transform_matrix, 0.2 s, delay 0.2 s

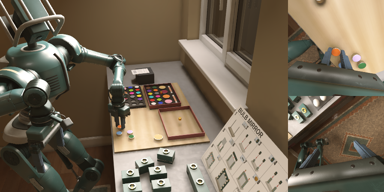R 321 -451 319, 0 0 -100, 0 -100 0, 110. L 338 142 29, 0 1 -100, 90 -43 -1, 28. Base. Camera 754 -1054 878, -20 86 -48, 98 21 -3
right matrix: 1.000 0.000 0.000 0.321 0.000 -1.000 0.000 -0.451 0.000 0.000 -1.000 0.319; gripper: 0.110
left matrix: 0.434 0.901 -0.003 0.338 0.901 -0.434 0.010 0.142 0.007 -0.007 -1.000 0.029; gripper: 0.028
base: 0.000 0.000 0.000

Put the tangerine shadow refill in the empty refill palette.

left matrix: 0.435 0.901 -0.003 0.338 0.901 -0.435 0.009 0.149 0.007 -0.006 -1.000 0.053; gripper: 0.025
